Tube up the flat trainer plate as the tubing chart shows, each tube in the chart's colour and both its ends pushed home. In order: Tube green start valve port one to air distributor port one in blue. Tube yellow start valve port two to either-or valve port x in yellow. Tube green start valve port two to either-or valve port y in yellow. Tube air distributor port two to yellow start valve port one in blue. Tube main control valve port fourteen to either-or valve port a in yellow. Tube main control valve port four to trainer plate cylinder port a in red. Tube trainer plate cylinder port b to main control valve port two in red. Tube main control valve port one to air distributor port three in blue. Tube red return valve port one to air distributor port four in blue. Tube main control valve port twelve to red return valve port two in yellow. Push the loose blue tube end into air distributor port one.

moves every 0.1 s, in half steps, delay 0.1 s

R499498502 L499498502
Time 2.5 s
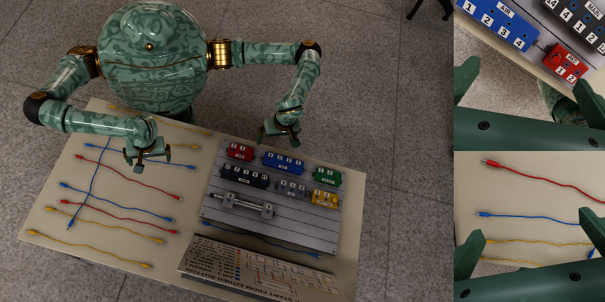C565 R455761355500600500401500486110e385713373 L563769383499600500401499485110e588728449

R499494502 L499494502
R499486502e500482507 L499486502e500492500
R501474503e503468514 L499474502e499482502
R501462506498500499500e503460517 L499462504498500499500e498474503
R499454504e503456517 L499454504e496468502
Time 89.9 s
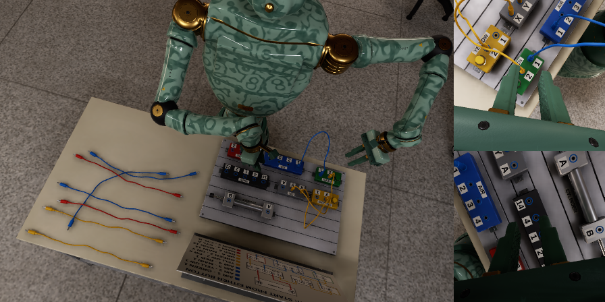C565 R545773360530594485457500410024e464742393 L625764365450586493487501599023e680696431

R375478523515500527500 L387488498501500506500
R375484523515500527500e427444515 L389494492
R375490523514500529500e434452523 L391498486
R373494522514500529500e435452528 L390502480499500504500
R373496522515502527503e437454535 L389502482
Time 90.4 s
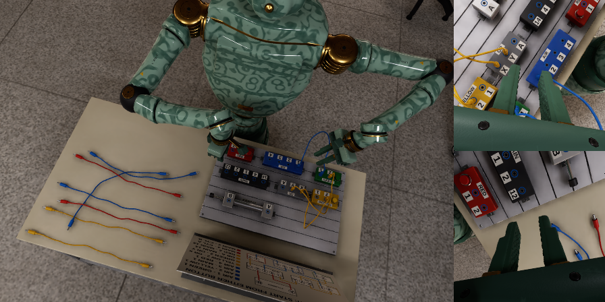C565 R508767366504600498456500410024e439723398 L591762361448585494487500599023e677704403

R374500525515502527500e441460540 L389502492
R374502525514500526500e450466541 L388502501499500504503
R374504525514500526500e452470545 L389504509
R374504525515500527500e458474544 L391504518499500502511
R375504523515500527500e462478544 L392504520499500502500
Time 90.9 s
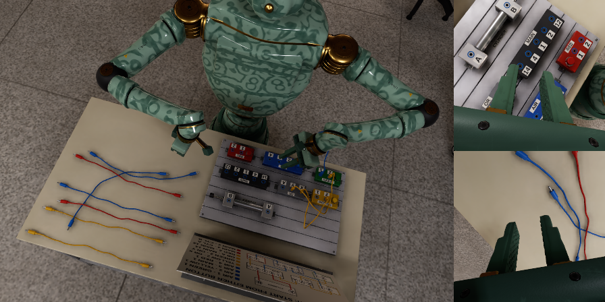C565 R477768371482598509456500410027e426716407 L564763359446584494487499599026e663712380

R375504523514502526500e467480545 L391502518499500504511
R373502522512502528500e470484545 L391504510
R375504523512500528503e473484542 L393506504499500502512
R375504523514500526500e477484540 L402504501499500502500
R375504523514500526500e480482537 L418502500501500503511
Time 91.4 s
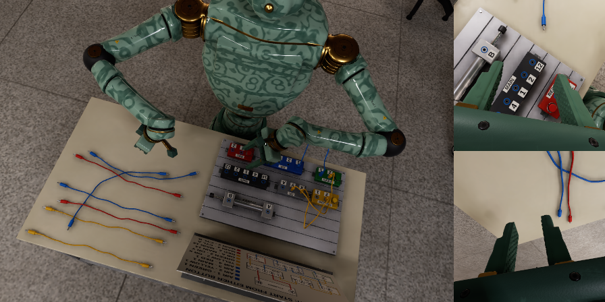C565 R442769377459589521455500411030e417712420 L533764362444583494488499599060e636720359

R375508523514500526500e483496535 L440502500
R378514523514502526500e489512531 L460500499
R382530524514502526500e492528529 L479500498
R390548522512500528500
R410568518512500525500
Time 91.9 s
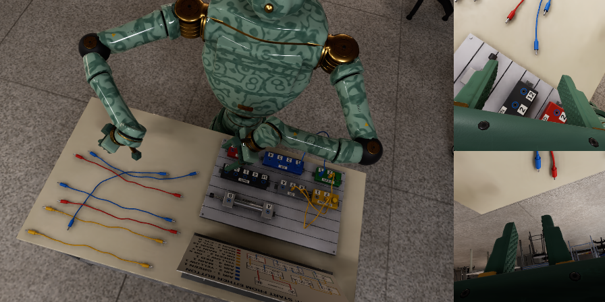C565 R405775384439572533453501412030e413715430 L518765361443582494488499599071e620722354

R429584515511500522500
R452586511508498520500
R474582506506498516500
R488564504
R496544502
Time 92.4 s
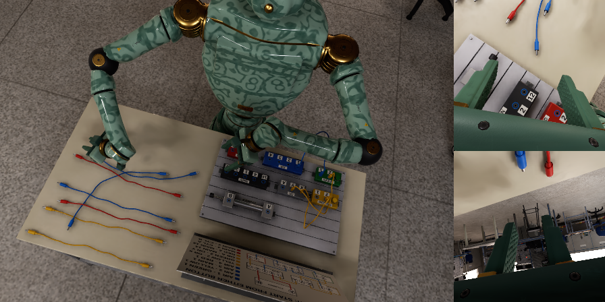C565 R391796386427557539453501412030e418729425 L518765361443582494488499599071e620722354

R499522502500498500500
hold
R502500501
R502500501
R500504500
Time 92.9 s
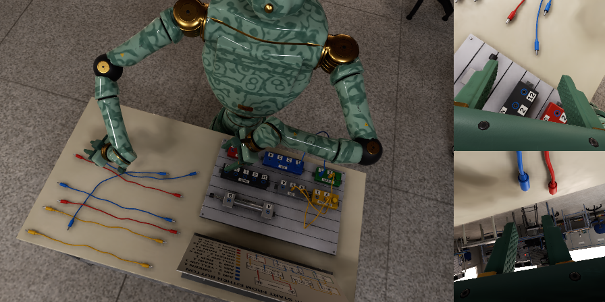C565 R390800386427556538454500411030e419731425 L518765361443582494488499599071e620722354

R501518496500504500500
R505534493498508499500
R505546493498508499500
R503548495498508499500
R504536498498506499500
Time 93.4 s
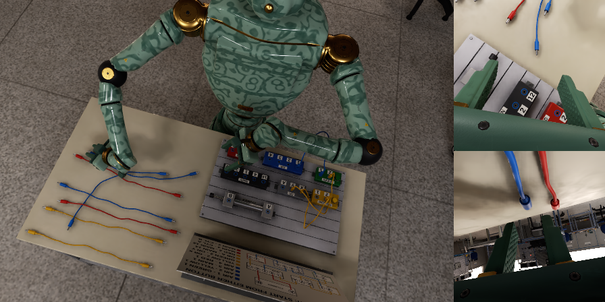C565 R391809385429557542449500414030e425737420 L518765361443582494488499599071e620722354

R503520499498504499500
hold
R502506501498500499470
hold
R498506499
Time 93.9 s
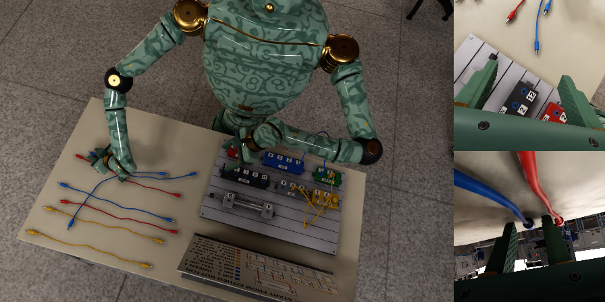C565 R391812385431557544446500416024e427738419 L519765361443582494488499599071e620722354

hold
R493502495
R486486495
R478462497497498498500
R472434498494498491500
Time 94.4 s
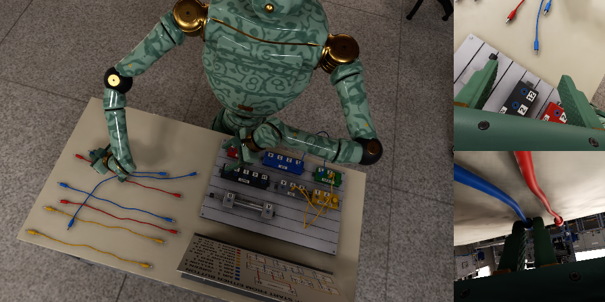C565 R389810384431558543447500415011e424736420 L518765361443582494488499599071e620722354

R471412497490498483500
R476400496484498474500
R485392494481496468500
R500390493479494464500
R517392492478492461500
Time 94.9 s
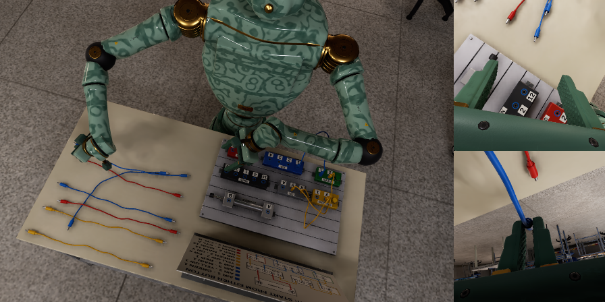C565 R384785383445577532450500414011e411718436 L518765361443582494488499599071e620722354

R534396492477492460500
R550404491478492458500
R562414491481494460500
R569424491483494462500
R576432491483492462500
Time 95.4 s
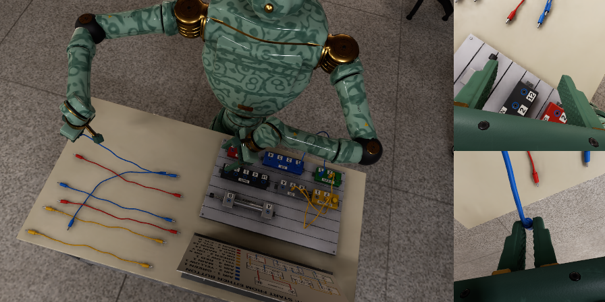C565 R397759380477597510456499410011e407707448 L518765361443582494488499599071e620722354

R579438491484494463500
R582442493487494467500
R586442491489494473500
R589442491494494484500e501478484
R592444490500490493500
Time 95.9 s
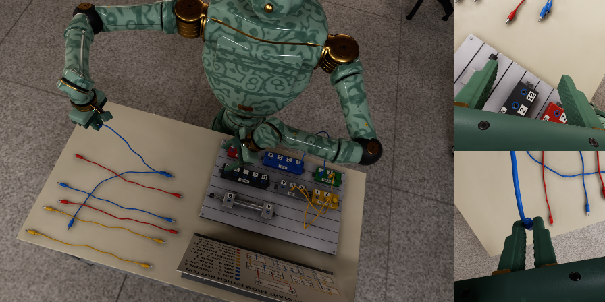C565 R416744378503600497461499408011e407704450 L518765361443582494488499599071e620722354

R592444486503484499500
R590442479502470504500
R586440467502444508500
R581440456503424514500e528454410 L497500505
R582436452500418514500e539434418 L484502516
